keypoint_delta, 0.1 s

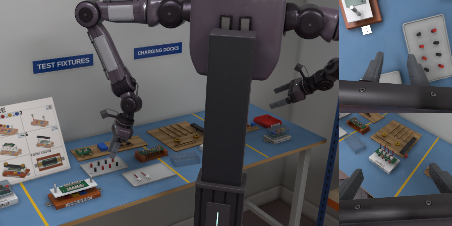R 450 642 1752, -76 52 39, 32 -22 92, 110. L -203 808 1558, -36 93 -9, -24 0 97, 39. Base. Camera 922, 1 38 93, 100 -2 0

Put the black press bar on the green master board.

R500500500500500500500500500 L537500536504501512490501510 B500500500
